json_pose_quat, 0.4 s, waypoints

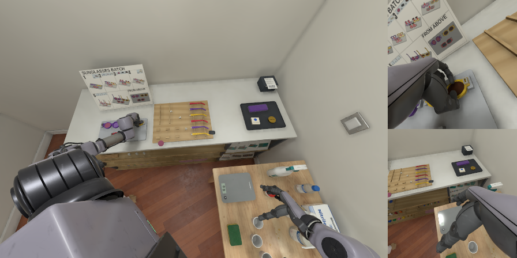R 365 -174 1145, -43 37 -82, 90 28 -34, 96, tips 15 -12 123, 26 105 124, 5 106 125, -16 106 122, -40 102 103. L 229 664 846, 0 0 -100, -47 -88 0, 8, tips 15 -30 108, 22 -62 109, 5 -44 74, -11 -40 66, -27 -37 59. Base. Head 46 65. Camera 202 43 1727, 29 30 -91, 71 -70 0
{"right": {"position": [0.365, -0.174, 1.145], "rotation": [0.297, -0.599, -0.743, -0.012], "gripper": 0.096, "thumb": [0.015, -0.012, 0.123], "index": [0.026, 0.105, 0.124], "middle": [0.005, 0.106, 0.125], "ring": [-0.016, 0.106, 0.122], "little": [-0.040, 0.102, 0.103]}, "left": {"position": [0.229, 0.664, 0.846], "rotation": [0.000, -0.970, 0.242, -0.002], "gripper": 0.008, "thumb": [0.015, -0.030, 0.108], "index": [0.022, -0.062, 0.109], "middle": [0.005, -0.044, 0.074], "ring": [-0.011, -0.040, 0.066], "little": [-0.027, -0.037, 0.059]}, "base": [0.000, 0.000, 0.000], "head": [0.794, 1.137]}

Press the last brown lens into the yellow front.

{"left": {"position": [0.229, 0.665, 0.843], "gripper": 0.004, "thumb": [0.015, -0.032, 0.108], "index": [0.022, -0.058, 0.108], "middle": [0.005, -0.043, 0.073], "ring": [-0.011, -0.040, 0.065]}}
